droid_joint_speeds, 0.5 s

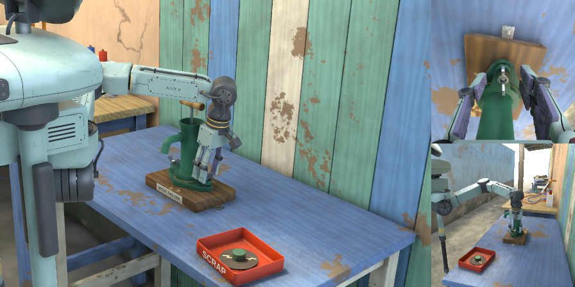R joints -60 109 92 103 -102 -92 -140, 710 109 91, -2 19 -98, -99 -15 0, 53. Torso joints 601. Base. Camera -288 -1020 727, 63 70 -34, 75 -66 4

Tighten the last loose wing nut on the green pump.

[0.01, 0.00, -0.09, 0.36, 0.13, -0.09, -0.47, 0.56, 0.000, 0.000, 0.000, 0.000]
